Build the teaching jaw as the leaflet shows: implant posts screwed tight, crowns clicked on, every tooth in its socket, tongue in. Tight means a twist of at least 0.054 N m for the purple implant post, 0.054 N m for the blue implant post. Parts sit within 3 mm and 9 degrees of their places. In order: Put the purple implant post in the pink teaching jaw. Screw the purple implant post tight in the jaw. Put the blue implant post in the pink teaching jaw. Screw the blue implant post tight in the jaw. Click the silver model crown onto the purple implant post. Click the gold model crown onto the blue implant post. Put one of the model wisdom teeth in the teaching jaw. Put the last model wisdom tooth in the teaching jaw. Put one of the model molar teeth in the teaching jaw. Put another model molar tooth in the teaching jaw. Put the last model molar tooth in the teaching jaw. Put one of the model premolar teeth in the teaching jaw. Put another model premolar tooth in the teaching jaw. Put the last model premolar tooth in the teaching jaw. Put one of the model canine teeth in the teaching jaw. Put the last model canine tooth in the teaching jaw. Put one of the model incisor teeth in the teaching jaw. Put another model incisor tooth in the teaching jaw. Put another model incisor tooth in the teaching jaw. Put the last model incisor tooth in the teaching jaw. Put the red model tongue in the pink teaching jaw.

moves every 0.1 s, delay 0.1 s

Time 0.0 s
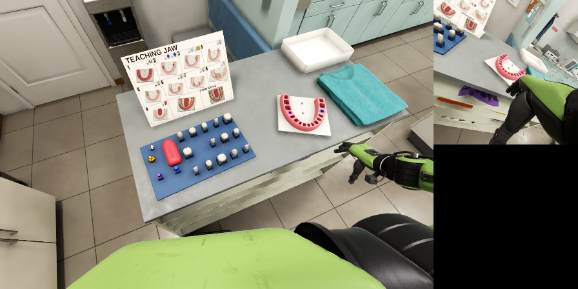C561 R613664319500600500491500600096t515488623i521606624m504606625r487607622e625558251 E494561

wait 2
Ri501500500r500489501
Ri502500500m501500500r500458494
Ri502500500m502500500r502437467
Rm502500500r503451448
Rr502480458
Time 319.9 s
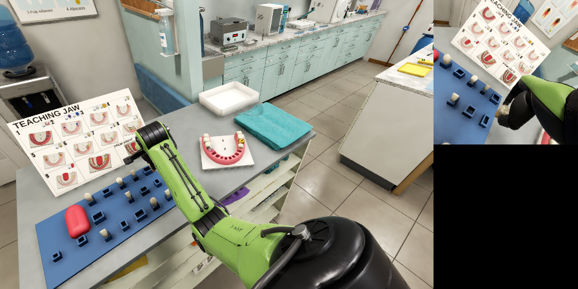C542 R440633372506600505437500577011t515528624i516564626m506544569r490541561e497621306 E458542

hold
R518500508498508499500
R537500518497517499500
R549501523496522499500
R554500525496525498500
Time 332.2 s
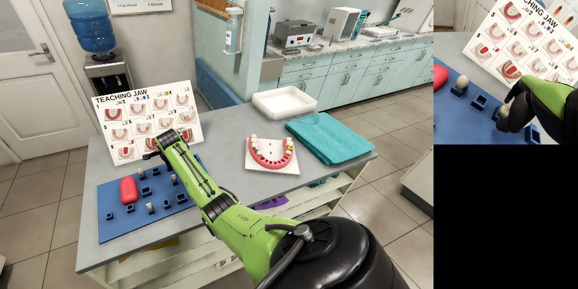C542 R448654393502600501458500591025t515520624i515574625m506544574r490540566e503618314 E458542

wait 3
Rt500505500i500496500
hold
Rt500505500i500496500
Rt500504500i500496500
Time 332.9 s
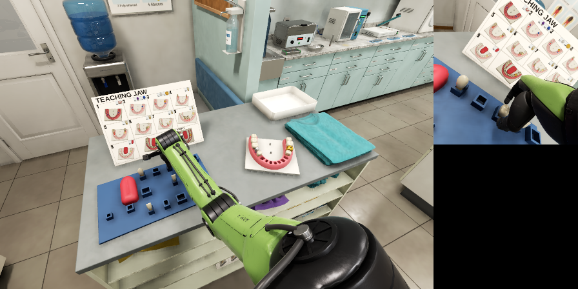C542 R448654393502600501458500591020t515523624i515572625m506544574r490540566e503618314 E458542

Rt500504500i500496500
Rt500504500i500496500
Rt500504500i500496500
Rt500504500i500496500
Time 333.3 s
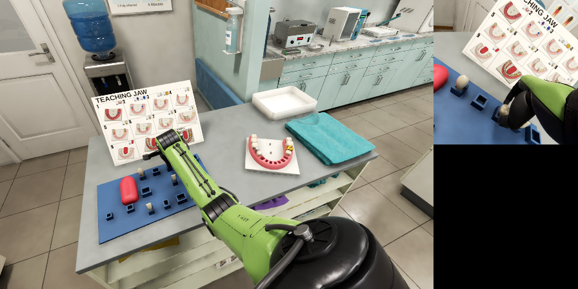C542 R448654393502600501458500591012t515528624i515567625m506544574r490540566e503618314 E458542

Rt499500500i499500500
Rt500504499i500497499m500500499r500500499
R500498500m500500497r500500497
R500494500t501505499i501495499
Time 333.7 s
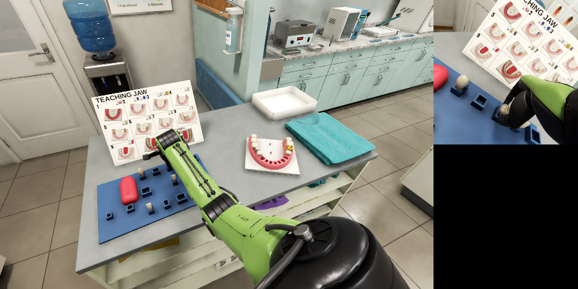C542 R448654393502600501458500591011t515529624i515566625m506544573r490540565e503618314 E458542

R500491500m500500497r500500497
R500490499m500500497r500501498
R500490499r500501498
R500490500500500499500
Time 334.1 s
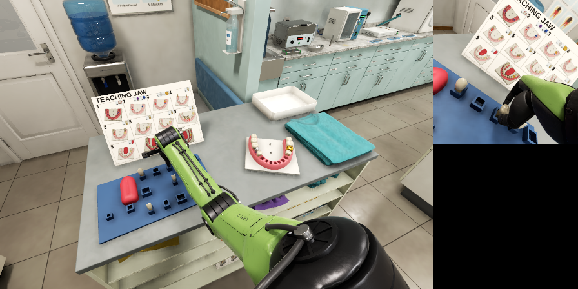C542 R448650393502600501458500591010t515530624i516565625m506544569r490541561e503618314 E458542

R500486500
R500480500
R500472500
R500466500500500499500
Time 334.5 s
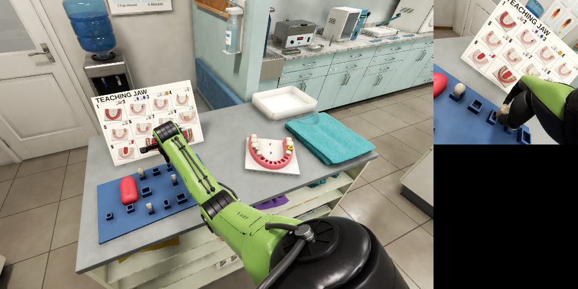C542 R448643393503600502458500591010t515530624i516565625m506544569r490541561e502616316 E458542

R500472500
R499486500
hold
hold
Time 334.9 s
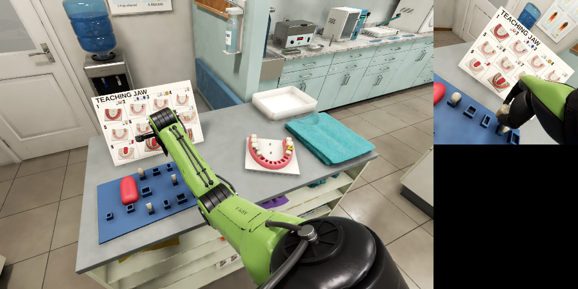C542 R448634393504600502458500591010t515530624i516565625m506544569r490541561e501613318 E458542

hold
R500500499
R503500501502501501500
R517501511509505505500
R533502522517509510500
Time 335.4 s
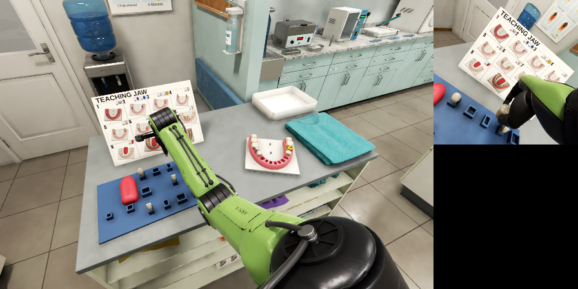C542 R450634394502600504459497591010t515530624i516565625m506544569r490541561e505615317 E458542

R548502524522509512500
R557501521524506512500
R560501514525502510500
R561501508523496508500
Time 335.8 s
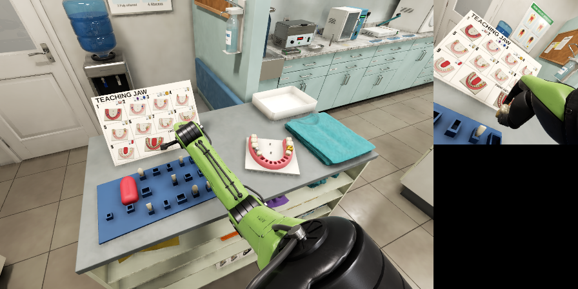C542 R467634403490594532472466590010t515530624i516565625m506544569r490541561e525623314 E458542

R561502502521491505500
R558501499517486502500
R554500497512481499500
R549500496507479497500
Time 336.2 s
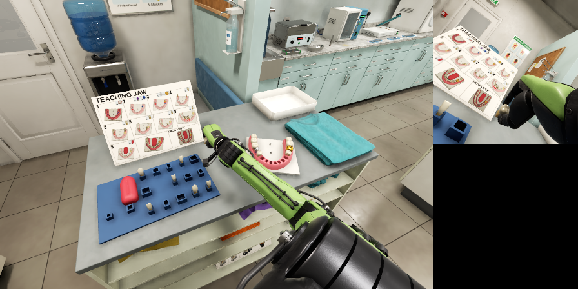C542 R495634406475578558463437569010t515530624i516565625m506544569r490541561e572611309 E458542

R548500497501478495500
R549500498497478493500
R553500500493480491500
R556500500489483491500
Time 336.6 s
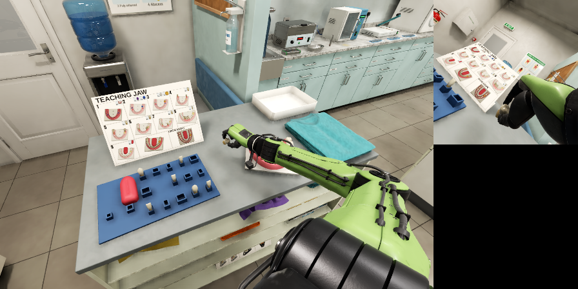C542 R516634404464580548438441552010t515530624i516565625m506544569r490541561e589582314 E458542

R559498500486487491500
R561497499485490491500
R562498497484495491500
R562499495484498491500
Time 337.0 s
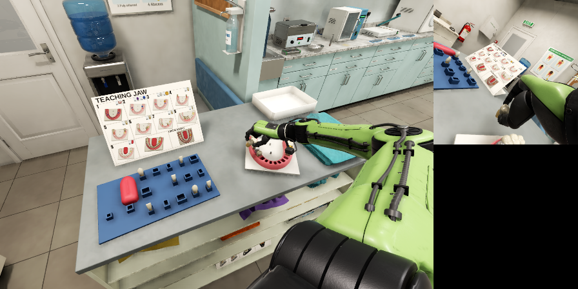C542 R542634403469592524422461549010t515530624i516565625m506544569r490541561e588563321 E458542

R562499492485501491500
R561499490485504492500
R560500487486506492500
R557500484487507492500
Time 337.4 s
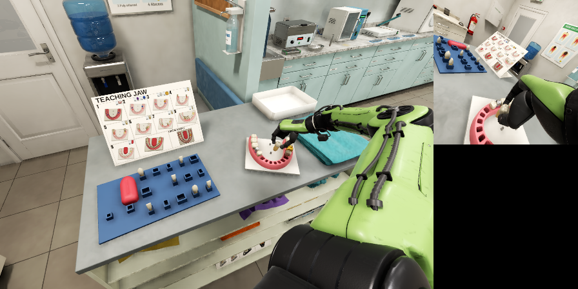C542 R569634398480598503421482558010t515530624i516565625m506544569r490541561e586559323 E458542

R550500483489507493500
R539500485491505494500
R523500491495503496500
R508500497
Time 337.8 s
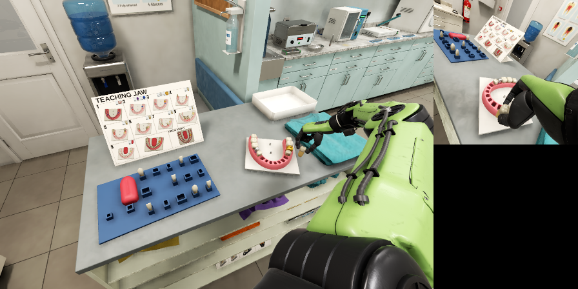C542 R588634391489599489425499566010t515530624i516565625m506544569r490541561e586559323 E458542

hold
hold
B504500502
B515500508
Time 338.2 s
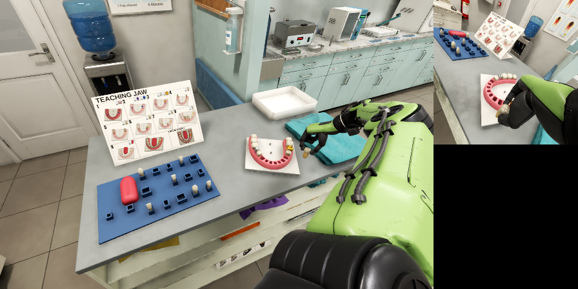C542 R589634391489599489425499566010t515530624i516565625m506544569r490541561e585559324 E458542

B526500513
B528500514
B518500510
hold
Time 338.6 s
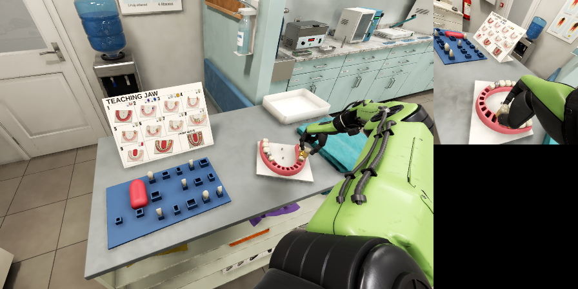C542 R590634390490599488425500566010t515530624i516565625m506544569r490541561e588559321 E458542

hold
hold
hold
hold
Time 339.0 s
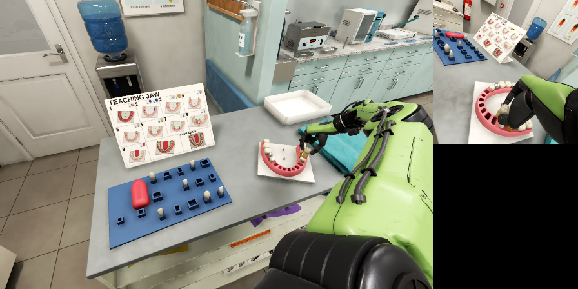C542 R588634391489599489425499566010t515530624i516565625m506544569r490541561e585559325 E458542

hold
hold
hold
hold
